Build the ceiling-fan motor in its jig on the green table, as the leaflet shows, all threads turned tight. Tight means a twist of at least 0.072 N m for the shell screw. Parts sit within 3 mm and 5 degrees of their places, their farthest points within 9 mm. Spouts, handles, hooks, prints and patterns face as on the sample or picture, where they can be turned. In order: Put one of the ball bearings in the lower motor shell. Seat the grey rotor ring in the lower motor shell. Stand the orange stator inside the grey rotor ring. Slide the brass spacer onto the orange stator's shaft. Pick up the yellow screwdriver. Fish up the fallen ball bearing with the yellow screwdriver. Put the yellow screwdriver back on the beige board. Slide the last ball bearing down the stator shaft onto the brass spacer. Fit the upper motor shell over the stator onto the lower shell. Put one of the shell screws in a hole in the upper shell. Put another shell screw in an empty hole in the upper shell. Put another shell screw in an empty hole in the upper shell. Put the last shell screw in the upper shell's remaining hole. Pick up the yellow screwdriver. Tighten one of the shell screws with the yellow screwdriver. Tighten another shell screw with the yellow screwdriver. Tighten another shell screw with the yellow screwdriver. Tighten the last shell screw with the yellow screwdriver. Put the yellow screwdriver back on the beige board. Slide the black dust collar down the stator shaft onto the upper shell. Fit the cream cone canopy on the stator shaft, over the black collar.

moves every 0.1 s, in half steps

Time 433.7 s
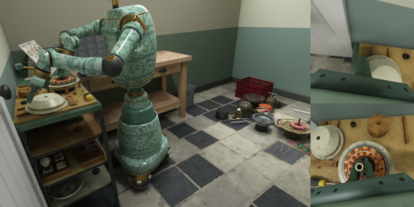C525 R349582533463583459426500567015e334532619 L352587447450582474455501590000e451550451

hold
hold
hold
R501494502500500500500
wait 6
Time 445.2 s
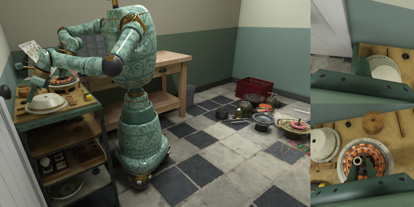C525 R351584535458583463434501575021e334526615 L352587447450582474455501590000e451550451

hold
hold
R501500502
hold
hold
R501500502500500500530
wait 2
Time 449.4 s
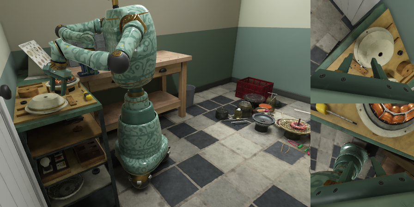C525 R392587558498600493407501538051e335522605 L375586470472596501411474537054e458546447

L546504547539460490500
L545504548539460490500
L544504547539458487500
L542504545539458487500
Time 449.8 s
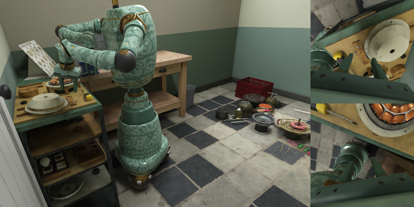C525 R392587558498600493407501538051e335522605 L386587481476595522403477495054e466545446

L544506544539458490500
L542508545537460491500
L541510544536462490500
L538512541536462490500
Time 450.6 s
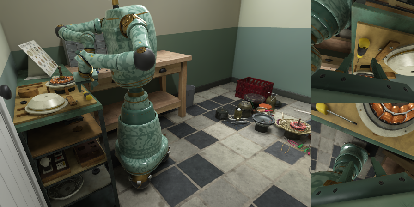C525 R392587558498600493407500538051e335522605 L400593496470583548415499448054e485544447

L505508506
L504502502500500500500
hold
hold
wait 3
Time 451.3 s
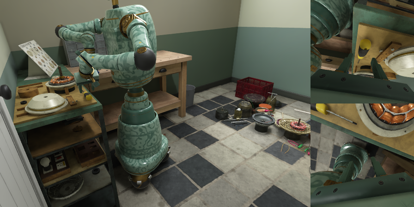C525 R392587558498600493407500538051e335522605 L401594497470583548415500447054e486544447

L499500498
hold
hold
hold
L501508502
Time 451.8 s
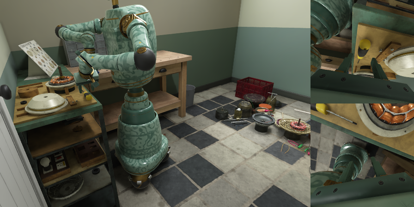C525 R392587558498600493407500538051e335522605 L401594497470583548415500447054e486544447

L501518502
L501528502
L500534500
L500532500
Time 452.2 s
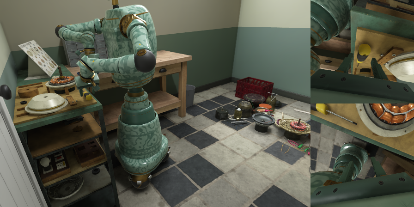C525 R392587558498600493407500538051e335522605 L401599497470583548415500447054e486546448

L502524499
L503518500
L501512502
hold
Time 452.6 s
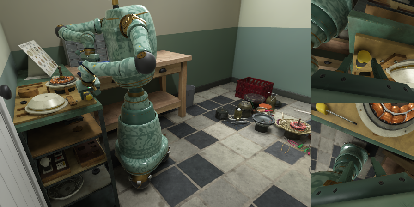C525 R392587558498600493407500538051e335522605 L401604497470582548415500447054e486548449

hold
L500500500
hold
L500500500500500500460
L501498502500500500460
L501498502500500500460
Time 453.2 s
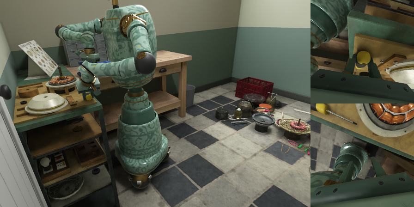C525 R392587558498600493407500538051e335522605 L401604497470583548415500447033e486548449

L500498500500500500490
L500498500500500500490
L500498500500500500490
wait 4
R495492494 L501494502
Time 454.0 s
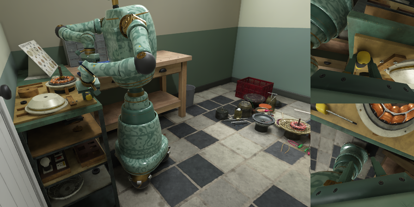C525 R392587558498600493407500538051e335522605 L401604497470583548415500447032e486548449

R488482484496500501500 L501488502
R475470469490502504500 L500478500
R460458455484502509500 L500470500
R444448442475504514500 L503458497
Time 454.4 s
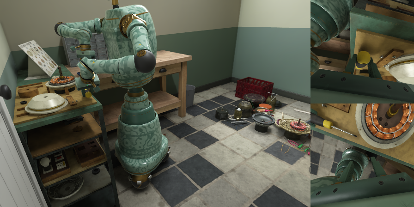C525 R386581552494599486408500539051e335518606 L401600497470583548415500447032e486546448

R433444439466506516500 L505446493
R426442443462506520500 L506432492
R424442450462506520500e493510546 L506426489
R423442458459506520500 L507424486
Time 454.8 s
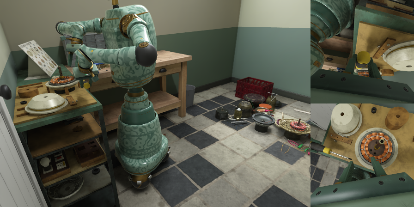C525 R369567538479588458410499543051e333517614 L402585494470583547415499447032e487539446

R427446468459506520500 L508428488
R432448477460506521500 L506444492
R440450483460506521500 L505464496
R450458491465506518500 L502484499
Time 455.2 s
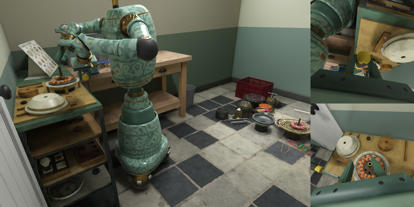C525 R355556533465568436412500547051e333522626 L403574492470583547415500447032e489533444

R458464497472504514500 L500494500
R470476502482502510500
R484486503490502506500
R494494502
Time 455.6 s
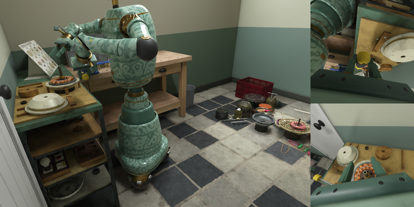C525 R349552533460559429413500549051e334524634 L403574492470583547415500447032e489533444

hold
hold
B499500500
B493503500
B482507500
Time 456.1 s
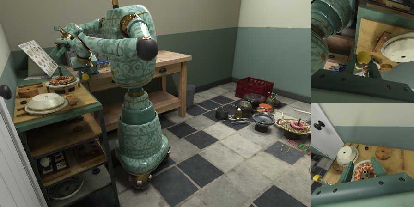C525 R349552533460558429413500549051e335525634 L404575492471583547415500447032e490533444

B470512500
B460516501
B454518501
B451519500
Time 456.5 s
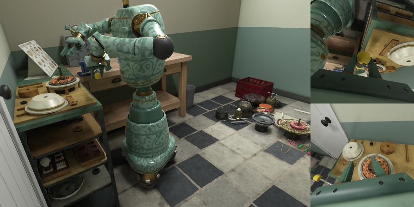C525 R364552535460558429413500549051e352524636 L419574494470583547415500447032e507533447

B453518500
B458516500
B467513501
B478509500
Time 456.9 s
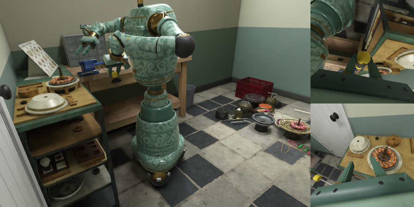C525 R387552538460558429413500549051e371525639 L442574498470583547415499447032e527533450

B490504500
B498501502
B501500505
B501499509
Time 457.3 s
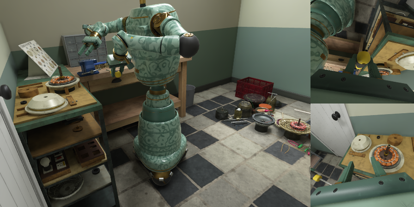C525 R389552538460558429413500549051e374525639 L444574497470583547416500446032e530533450

B500500513
B500500516
B500500520
B500500524
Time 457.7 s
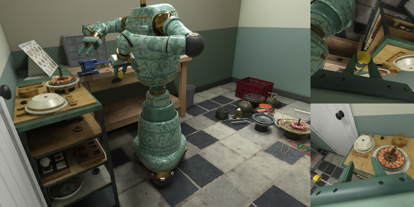C525 R392552533463558427411500545051e371525633 L448574496468583546418500443032e536533452

B500500528
B500500531
B500500535
B500500538
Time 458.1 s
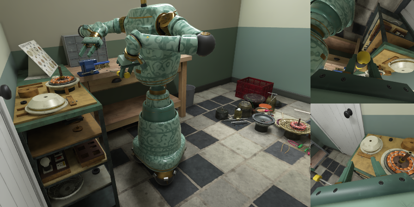C525 R397552523471558424407500536051e367525621 L457574491464583542424500435032e549533457

B500500542
B500500545
B500500548
B500500551
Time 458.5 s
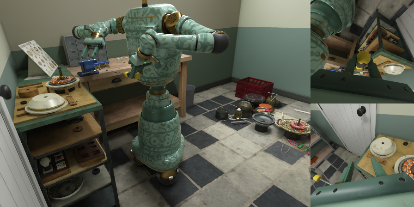C525 R407552510481558421403500523051e364525603 L471574487458583537434500425032e566533465

B500500554
B500500558
B500500560
B500500563
